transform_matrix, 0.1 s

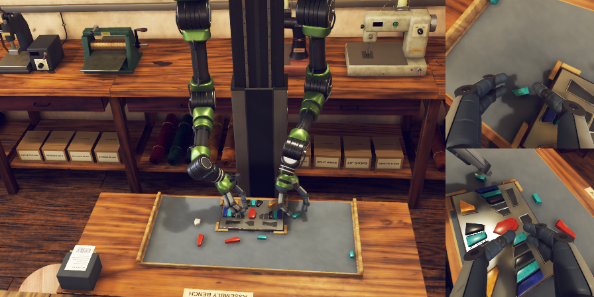R 445 -46 929, 43 56 -71, 89 -41 21, 15, tips 0 -16 145, 12 14 146, -12 19 147. L 440 161 918, 46 34 -82, 42 -90 -14, 41, tips 0 30 146, 12 -28 147, -12 -28 147. Base. Camera 1913 122 2356, -78 -12 -61, -10 99 -7
right matrix: 0.172 0.888 0.427 0.445 0.720 -0.409 0.561 -0.046 0.672 0.211 -0.710 0.929; gripper: 0.015; thumb: 0.000 -0.016 0.145; index: 0.012 0.014 0.146; middle: -0.012 0.019 0.147
left matrix: 0.782 0.424 0.457 0.440 0.287 -0.895 0.341 0.161 0.554 -0.136 -0.822 0.918; gripper: 0.041; thumb: 0.000 0.030 0.146; index: 0.012 -0.028 0.147; middle: -0.012 -0.028 0.147
base: 0.000 0.000 0.000

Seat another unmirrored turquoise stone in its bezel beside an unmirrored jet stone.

right matrix: 0.163 0.889 0.427 0.447 0.721 -0.403 0.563 -0.046 0.673 0.216 -0.707 0.915; gripper: 0.012; thumb: 0.000 -0.014 0.144; index: 0.012 0.014 0.145; middle: -0.012 0.014 0.146
left matrix: 0.782 0.424 0.457 0.438 0.284 -0.895 0.345 0.162 0.555 -0.140 -0.820 0.900; gripper: 0.039; thumb: 0.000 0.028 0.146; index: 0.012 -0.026 0.147; middle: -0.012 -0.026 0.147
